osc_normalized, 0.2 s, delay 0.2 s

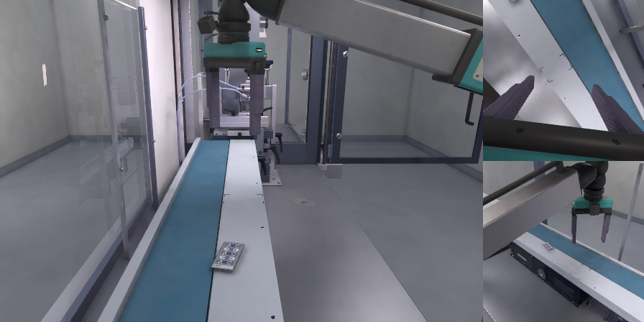R 520 -635 164, 0 0 -100, 6 -100 0, 105. Camera 1032 -101 307, -68 -68 -29, -71 71 0

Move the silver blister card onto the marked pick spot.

[0.172, 0.163, -0.138, -0.001, 0.003, 0.118, -0.29]
